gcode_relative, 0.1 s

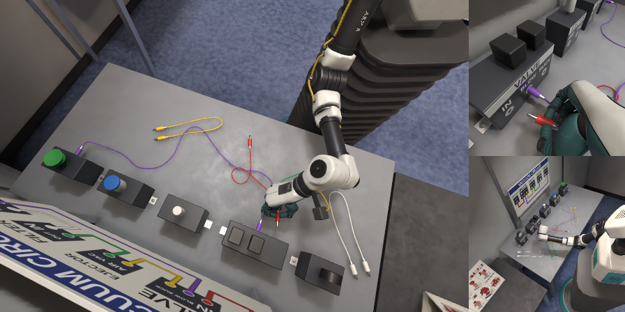R 516 -408 48, 46 6 -89, -18 -97 -16, 1, tips 16 34 106, 19 56 110, 7 45 63, -10 43 56, -22 42 51. Base. Camera 567 -541 718, -35 2 -94, 3 100 0

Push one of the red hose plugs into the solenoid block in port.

G91 G1 X5.0 Y2.0 Z-4.9 A-1.2 B0.4 C-2.8 S0.0
